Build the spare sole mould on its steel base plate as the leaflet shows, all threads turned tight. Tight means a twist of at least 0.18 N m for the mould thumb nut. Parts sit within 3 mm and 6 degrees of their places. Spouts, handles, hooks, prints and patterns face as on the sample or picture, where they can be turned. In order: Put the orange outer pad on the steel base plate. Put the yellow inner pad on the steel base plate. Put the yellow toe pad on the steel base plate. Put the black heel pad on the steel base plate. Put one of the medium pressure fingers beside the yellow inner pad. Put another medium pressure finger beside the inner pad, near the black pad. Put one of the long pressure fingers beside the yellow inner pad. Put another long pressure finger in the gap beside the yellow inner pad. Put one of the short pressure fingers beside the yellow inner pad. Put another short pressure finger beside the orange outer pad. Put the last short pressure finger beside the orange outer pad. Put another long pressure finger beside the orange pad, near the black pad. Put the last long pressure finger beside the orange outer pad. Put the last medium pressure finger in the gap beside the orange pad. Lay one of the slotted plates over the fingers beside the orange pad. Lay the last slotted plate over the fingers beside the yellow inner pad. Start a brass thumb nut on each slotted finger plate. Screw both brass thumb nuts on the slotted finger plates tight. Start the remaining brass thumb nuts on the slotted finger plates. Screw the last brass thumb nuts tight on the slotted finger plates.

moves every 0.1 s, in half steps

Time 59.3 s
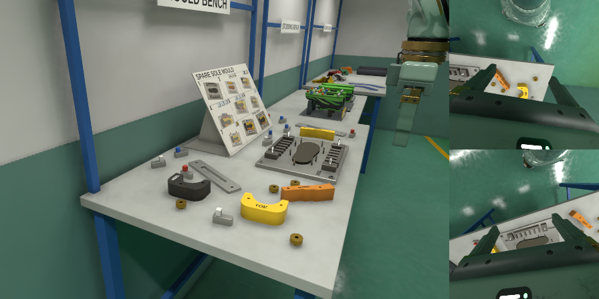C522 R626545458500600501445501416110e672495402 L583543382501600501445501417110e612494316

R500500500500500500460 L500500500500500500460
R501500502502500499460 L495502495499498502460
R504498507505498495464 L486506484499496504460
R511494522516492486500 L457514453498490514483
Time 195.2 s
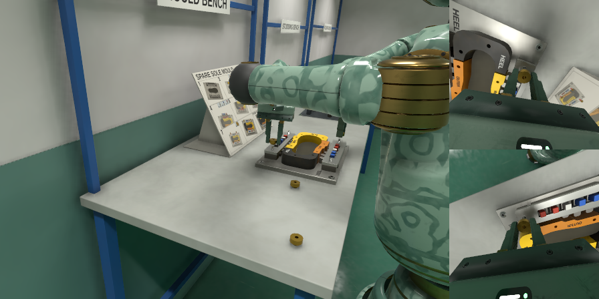C522 R606586506500600499447499415025e672504519 L542587484500600499405500532025e515527418

R501500498 L501500498
hold
hold
R501504498 L500502500
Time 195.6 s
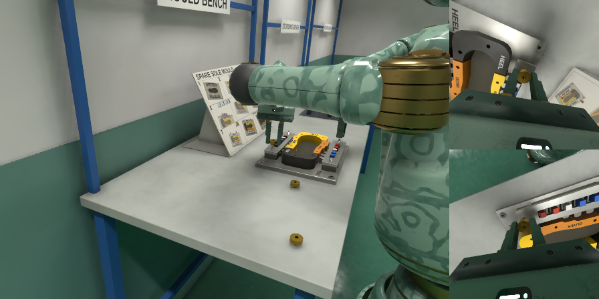C522 R606586506500600499447499415025e672504519 L542587484500600499405500532025e515527418

R501508498 L500506500501498498500
R500510500 L501508498
R500508500 L501508498500500500500
R501506498 L501506498
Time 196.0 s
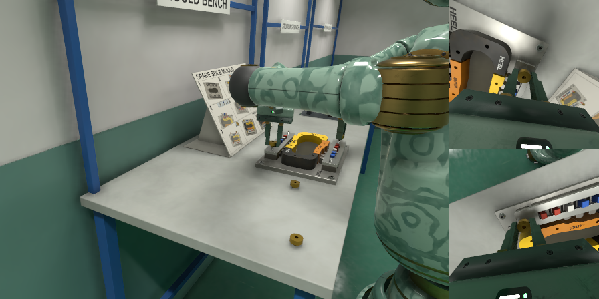C522 R606588506500600499447499416025e671505519 L542589484501600499405501531025e515528417

R501504498 L501506498
hold
R500500500
hold
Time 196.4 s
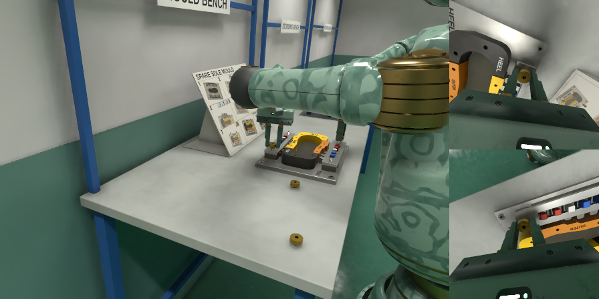C522 R606589506500600499447499415025e671506519 L542590484500600499405501532025e515529417

hold
R501502498 L500502500
R501506498 L500506500
R501506498500506500500 L502506499500508500500
R500502500500522500500 L501502498500522500500
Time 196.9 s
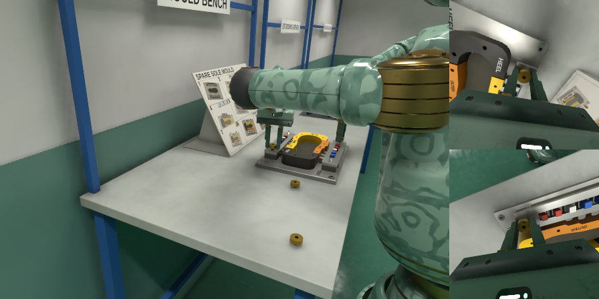C522 R606590506500600499445499416025e671506519 L542591484500600499406501533025e515529417

R501500498500558500500e506522502 L500500500500558500500
R501498498500592500500 L500500500500592500500
R501498498500610500500 L500500500500610500500
R501498498500616500500 L500500500500616500500
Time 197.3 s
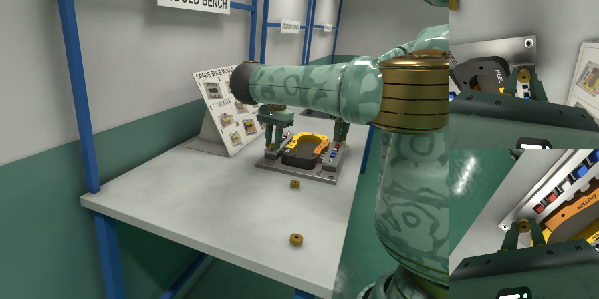C522 R606590506500600500413500450025e672510520 L542591484500600499431501573025e515526418

R501498498499616502500 L502500501500616500500
R501498498499616502500 L502500501500616500500
R501498498500616500500 L502500501501614498500
R501498498499616502500 L502500501501616498500
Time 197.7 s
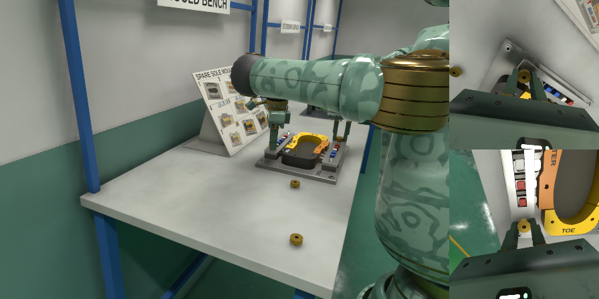C522 R606590507500600500409500541025e673514520 L542591484500600499518501598024e515522418

R501498498499614502500 L502500501500616500500
R501498498498614501500e502510499 L502500501502616501500
R501498498499616502500 L502500501502616501500
R501498498500618500500 L502500501500616500500
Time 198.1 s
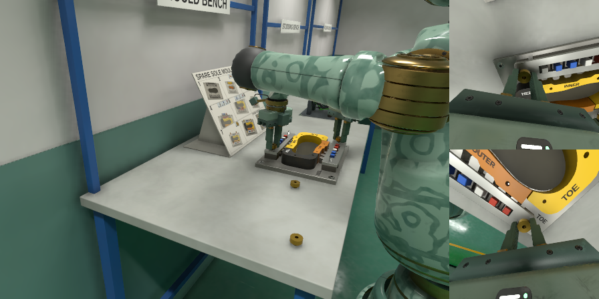C522 R606590507500600500468500595025e674517520 L542591484500600499585501553024e516519419

R501498498500616500500 L502500501500616500500
R501498498499614502500 L502500501501616498500
R501498498499616502500 L502500501501618498500
R501498498500616500500e500508500 L502500501502616499500
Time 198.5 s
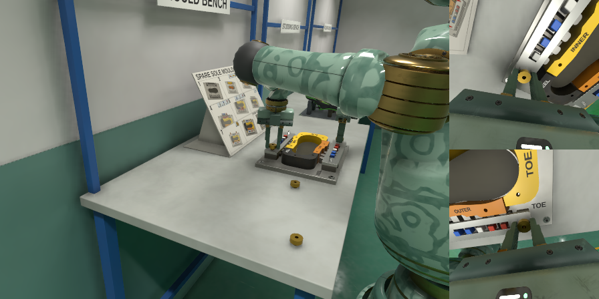C522 R606590507500600500549500587025e675521520 L542591484500600498596499472024e517516420

R501498498498616499500 L502500501502614499500
R499500498498616499500 L502500501501616498500
R501500498498616499500 L502500501500616500500
R501500498498616501500 L502500501500616500500
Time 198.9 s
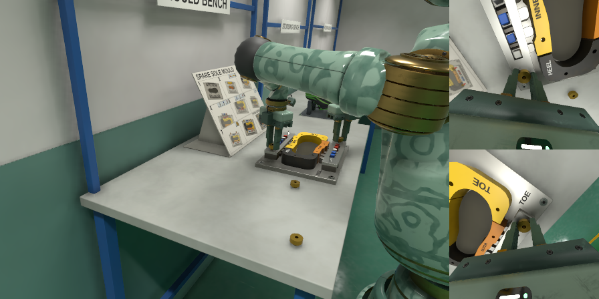C522 R606591507500600500598500522025e675523520 L542591484500600499545499410024e517514420

R501500496499616502500 L502500501501616498500
R499500496499616502500 L502500501501616498500
R499500496498616501500e502510499 L502500501500616500500
R499500496498616501500 L502500501500616500500
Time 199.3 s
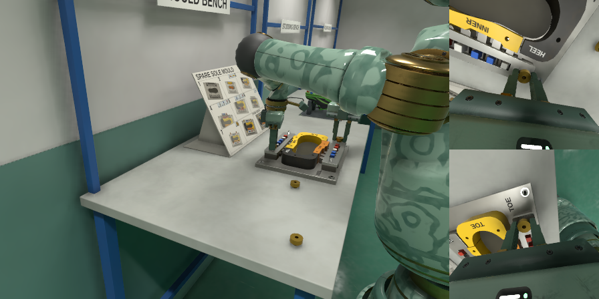C522 R606591507500600500581500442025e676526519 L542591484500600499464499407024e518512420

R499500498498614501500 L502500501500616500500
R499500496498614501500 L502500501500612500500
R499500496498610501500 L502500501501592498500
R499500496498598501500 L502500501501564498500
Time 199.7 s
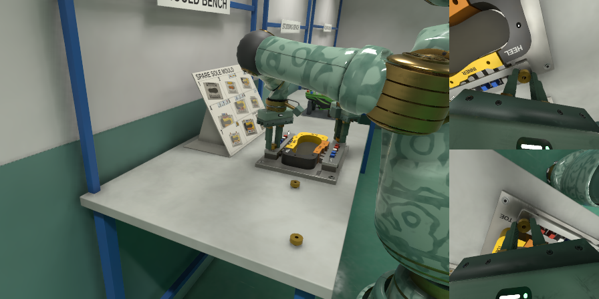C522 R606591507500600500514500401025e676530519 L542591484500600498409500458024e518511420

R499500496500562500500 L502500501500536500500
R499500496500524500500
hold
hold
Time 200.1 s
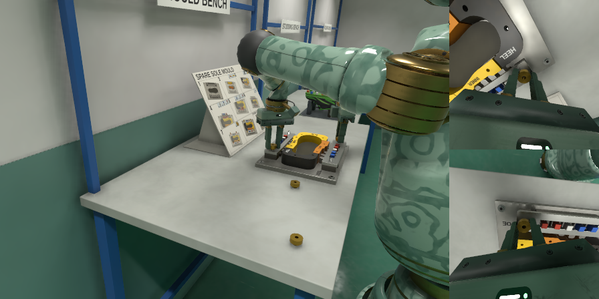C522 R606591507500600500485500401025e676531519 L542591484500600498404500474024e518511421

R499500496498476501512 L502500501502476501512
R499500496499448502500e499486502 L502500501502448501500
R500500500500418500500 L502500501500418500500
R500498500500398500500 L501498498500398500500
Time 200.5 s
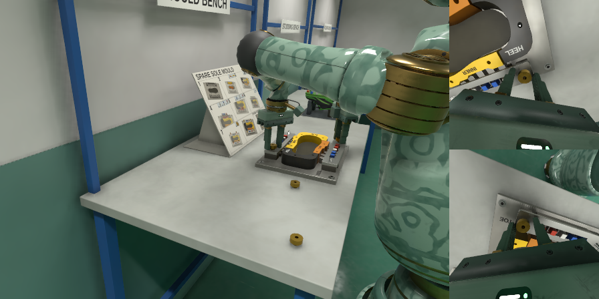C522 R606591506500600500518500402037e676529519 L542591484500600499417499444036e518512421

R500498500500386500500 L501498498500386500500
R501498498502384501500 L501498498500384500500
R500498500502384501500 L500500500500384500500
R500500500500384500500 L500500500500386500500
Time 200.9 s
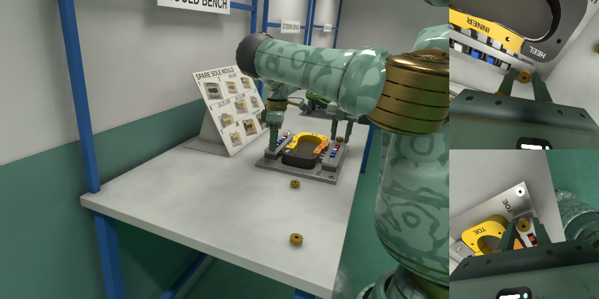C522 R606591506500600500578500438037e676526519 L542591484500600499475499403036e518513420

R502500501500384500500e498480501 L500498500500384500500
R502498499500386500500 L501498498500384500500e495512496
R501498498502384501500 L501498498500384500500
R501500498502384501500 L501500498500386500500
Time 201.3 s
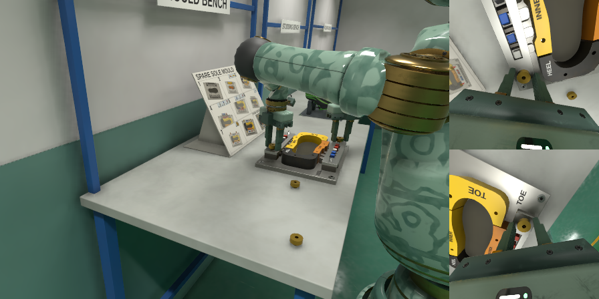C522 R606591506500600499599500517037e675523520 L542591484501600498555498417036e517515420

R500498500500386500500 L500500500500386500500
R500498500500386500500 L500500500500384500500
R500498500500386500500 L500498500499384502500
R501500498500386500500 L501498498499384502500
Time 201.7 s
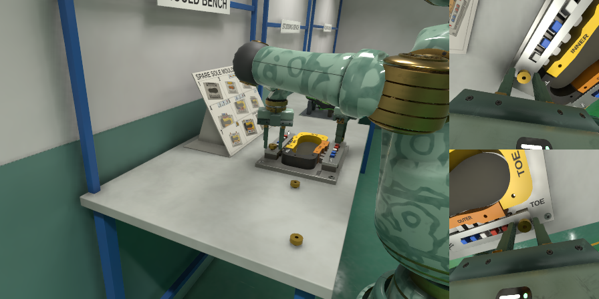C522 R606591506500600500545500589037e675520520 L542591484501600499600499495036e516517419

R500500500500384500500e498480501 L501498498500384500500
R502498499500384500500 L501500498500386500500
R500498500502384501500 L501500498500384500500
R501500498500384500500 L502500501500384500500
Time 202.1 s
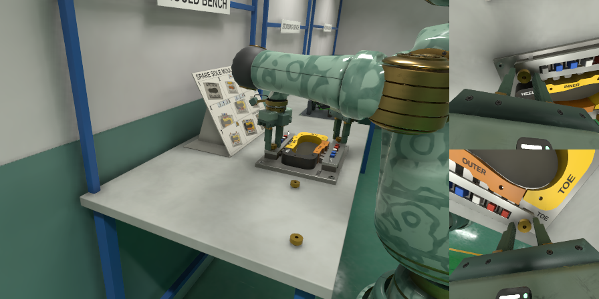C522 R606591506500600500464500593037e674517520 L542591484501600499571500570036e516519419

R500498500500386500500 L500500500500386500500e497522497
R500498500500384500500 L501500498500384500500
R500498500500384500500 L501498498499384502500
R502498499500386500500e492480500 L501498498498384499500
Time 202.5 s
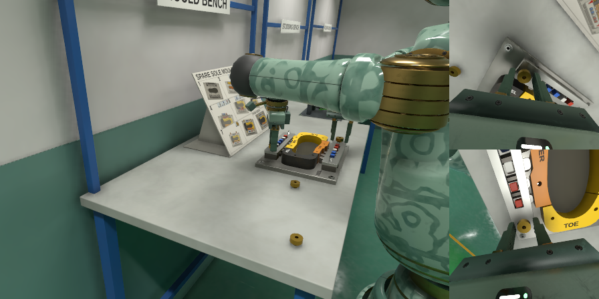C522 R606591506500600500407500537037e673514520 L542591484500600499496501600036e515523418

R502498499500384500500 L500498500500384500500
R500500500500384500500 L498500499500386500500
R500498500500384500500 L500498500500384500500
R501498498500388500500 L502500499500388500500
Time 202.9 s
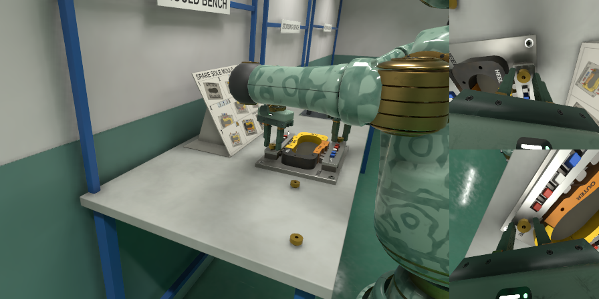C522 R606591506500600499410500455037e672511520 L542591484501600499423501564036e514527418

R501498498502408501500 L501500498498408499500
R501500498502436501463 L501500498500436500464
R500500500500486500500 L501500498500486500500
R500498500500536500500 L502500499500536500500
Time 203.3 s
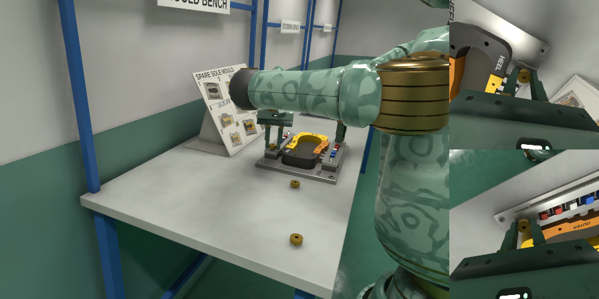C522 R606591506500600500438499421026e672509520 L542591484501600499403501525026e514530417

R501498498500578500500e498506499 L501498498500578500500
R501500498500602500500 L501498498500604500500
R501500498500614500500 L501498498500614500500
R500500500498616499500 L500498500500616500500
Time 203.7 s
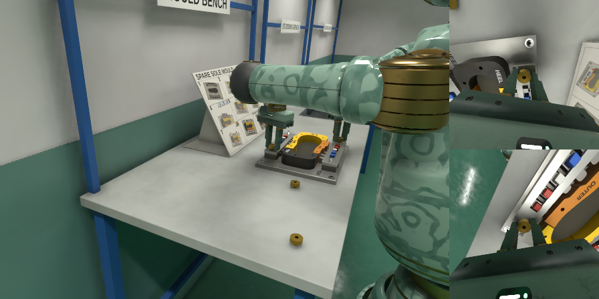C522 R606591506500600500403500476026e672511520 L542591484501600499439501579026e515526418

R501500498498616499500 L500498500500616500500
R501500498500616500500 L500498500500616500500
R501500498500616500500e502510501 L500498500500616500500
R501500498499616502500 L500498500500616500500
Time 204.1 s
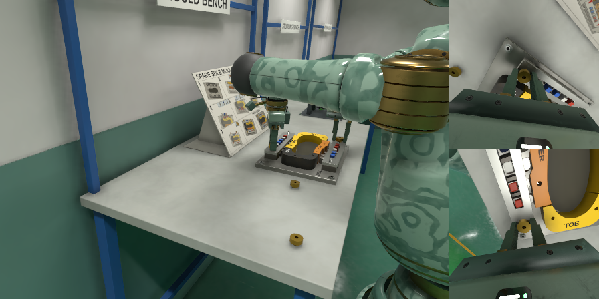C522 R606591506500600500417500556026e673515520 L542591484500600499518501598026e515522419

R501500498500616500500 L500498500500616500500
R501500498500616500500 L500498500500616500500
R501500498499614502500 L500498500500616500500
R501500498499616502500 L502498501501616498500
